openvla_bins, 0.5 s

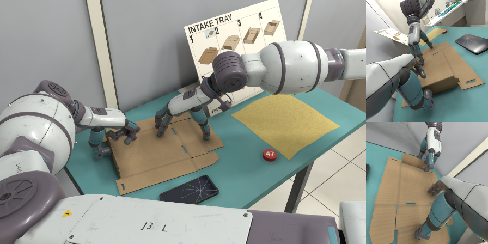R 1 35 1023, -2 75 67, -99 -11 10, 119, tips 23 -12 151, 30 130 154, 6 130 155. L -186 75 964, 11 72 69, -84 44 -33, 23, tips 24 -27 134, 25 -88 135, 8 -54 93. Base. Camera 710, -1 -76 -65

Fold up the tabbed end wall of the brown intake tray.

128 128 128 128 128 128 255 128 128 128 128 128 128 128 128 128 156 132 146 127 128 129 39 128 127 127 128 128 128 128 128 128 128 128 128
